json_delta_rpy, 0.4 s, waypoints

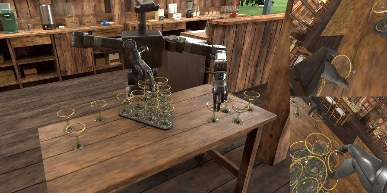R 475 -19 966, 1 0 -100, 80 59 1, 80, tips 15 1 126, 23 95 126, 6 96 126, -10 43 56, -22 42 51. L 565 371 849, 0 0 -100, -96 29 0, 96, tips 15 12 123, 23 -104 125, 6 -106 125, -10 -40 66, -22 -38 59. Base. Camera 1598 -119 1423, -90 8 -43, 9 100 -2

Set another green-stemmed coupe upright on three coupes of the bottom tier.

{"right": {"position": {"x": -0.5, "y": 0.4, "z": -5.5}, "grip": 0.68, "thumb": {"thumb_x": 1.8, "thumb_y": 38.9, "thumb_z": -2.1}, "index": {"index_x": -1.1, "index_y": -22.2, "index_z": 1.0}, "middle": {"middle_x": -0.9, "middle_y": -21.2, "middle_z": -2.1}, "ring": {"ring_x": -0.2, "ring_y": -0.6, "ring_z": 0.5}, "little": {"little_x": 0.4, "little_y": 0.0, "little_z": 0.0}}, "left": {"position": {"x": -1.0, "y": -0.4, "z": -6.5}, "thumb": {"thumb_x": 0.0, "thumb_y": 0.0, "thumb_z": 0.1}, "index": {"index_x": -0.2, "index_y": -1.1, "index_z": -0.2}, "middle": {"middle_x": -0.1, "middle_y": 0.4, "middle_z": 0.4}, "ring": {"ring_x": -0.1, "ring_y": -0.1, "ring_z": -0.5}, "little": {"little_x": 0.2, "little_y": 0.0, "little_z": 0.1}}, "base": {"forward": 0.0, "left": 0.1, "turn_left": 0.0}}
